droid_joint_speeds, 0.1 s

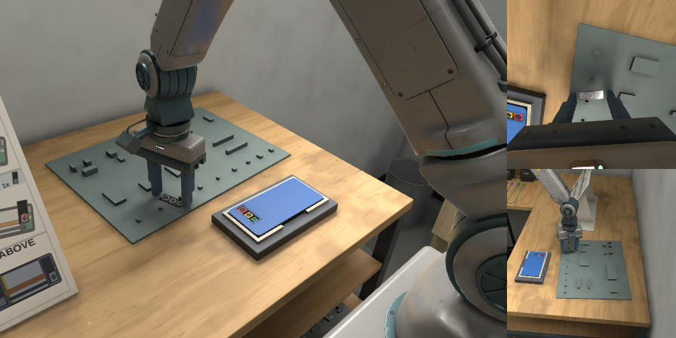R joints -19 37 -14 110 15 35 64, 538 72 23, 0 1 -100, 93 36 0, 53. Torso joints 528. Camera 33 378 479, 59 -58 -56, -67 -74 7

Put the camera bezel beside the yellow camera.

[0.00, 0.02, 0.01, -0.01, 0.01, -0.01, 0.00, 0.52, -0.001]
